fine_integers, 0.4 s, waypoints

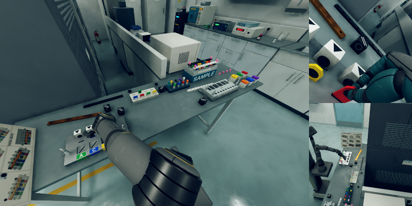R 412 195 71, 8 -3 -100, 99 -9 8, 0, tips 13 33 105, 14 45 106, 5 38 54. Base. Camera 11 123 584, 62 -32 -72, -45 -89 0
41196,19486,7093,22693,20669,604,0,1322,3306,10487,1424,4501,10568,543,3763,5444,0,0,0

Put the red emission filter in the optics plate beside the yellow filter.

41183,19434,6151,22637,20791,680,0,1481,4091,10254,1521,3792,10311,544,3713,5473,-3,-72,0
